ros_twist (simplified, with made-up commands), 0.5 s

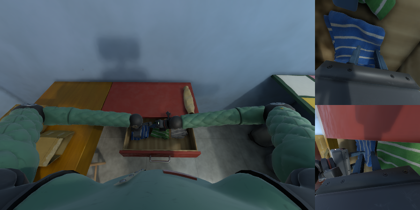R 499 36 705, 18 76 -63, 19 -65 -73, 20. L 459 135 655, 0 0 -100, -100 1 0, 39. Base. Head 0 52. Camera 136 0 1434, 62 0 -79, 0 -100 0

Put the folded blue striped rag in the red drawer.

right_twist: {linear: {x: -0.011, y: -0.054, z: 0.049}, angular: {x: -0.19, y: 0.18, z: -0.13}}
right_gripper: {position: 0.020}
left_twist: {linear: {x: 0.000, y: -0.001, z: 0.000}, angular: {x: 0.00, y: 0.00, z: 0.00}}
left_gripper: {position: 0.039}
cmd_vel: {linear: {x: 0.000, y: 0.000}, angular: {z: 0.000}}
head: {pan: 0.00, tilt: 0.00}
